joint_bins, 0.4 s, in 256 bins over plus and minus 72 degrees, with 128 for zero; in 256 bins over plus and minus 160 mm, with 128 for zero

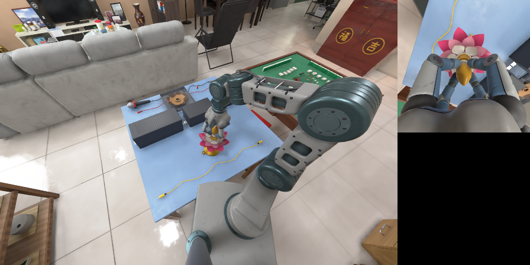R joints 32 -81 -1 118 0 62 23, 397 144 198, 0 0 -100, 90 45 0, 28, tips 0 -23 156, 24 0 156, 0 24 157, -24 0 157. Torso joints 586. Base. Head 8 56. Camera 10 173 746, 55 8 -83, 14 -99 0

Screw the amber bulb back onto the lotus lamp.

124 133 125 131 128 128 209 21 128 128 128 128 128 128 128 128 128 128 128 128 128 128 128 128 128 128
